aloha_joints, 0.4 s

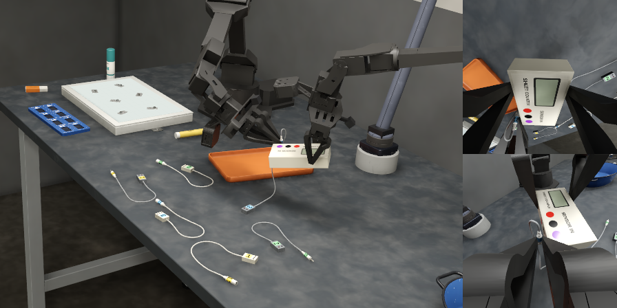R joints 40 32 81 63 74 78, 330 -12 130, -49 71 -51, 85 52 -8, 5. L joints 55 15 88 5 66 2, 310 78 137, 4 -20 -98, 79 61 -9, 59. Camera 1343 1040 734, -59 -70 -40, -78 62 7
[0.968, 0.258, 1.537, 0.089, 1.159, 0.039, 0.90, 0.704, 0.555, 1.416, 1.098, 1.287, 1.362, 0.08]

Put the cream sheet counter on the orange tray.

[0.965, 0.258, 1.537, 0.086, 1.159, 0.047, 0.75, 0.704, 0.555, 1.417, 1.098, 1.286, 1.358, 0.31]
